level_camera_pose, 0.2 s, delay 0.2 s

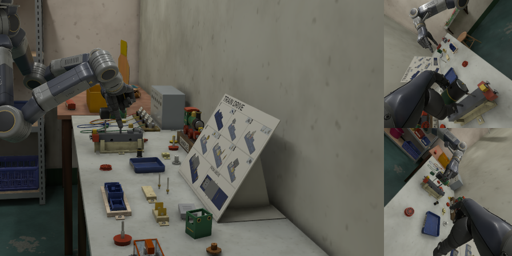R -207 316 1512, 25 94 22, -5 -21 98, 72, tips 15 -12 123, 15 106 124, 6 43 74, -10 40 67, -21 39 60. L -284 359 1818, 29 96 -6, -26 14 95, 36, tips 15 -22 124, 23 -73 125, 7 -73 125, -10 -43 56, -22 -42 51. Base. Camera 517, 1 22 98, 100 -5 0
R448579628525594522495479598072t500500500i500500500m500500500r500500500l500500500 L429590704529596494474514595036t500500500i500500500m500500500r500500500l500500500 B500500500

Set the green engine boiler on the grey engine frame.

L429592705529595493474515595021t501484496i499508498m500509497l501501501
